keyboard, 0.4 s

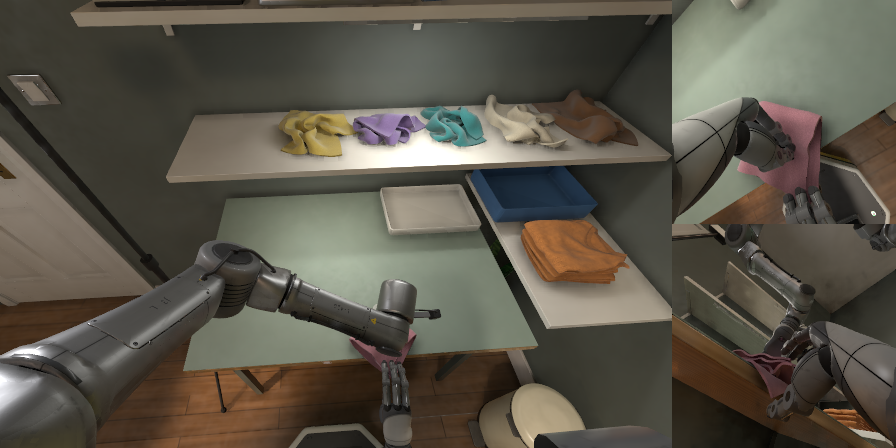R 129 827 191, -1 10 99, 0 -99 10, 80, tips 11 3 134, 25 99 135, 6 99 135, -12 100 131. L 142 793 262, 3 87 -50, 5 -50 -87, 0, tips 18 -45 134, 25 -54 136, 7 -53 134, -11 -52 132. Base. Camera 1624, 0 76 65, 100 0 0

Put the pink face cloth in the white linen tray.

R> a1 r3 w15 x1
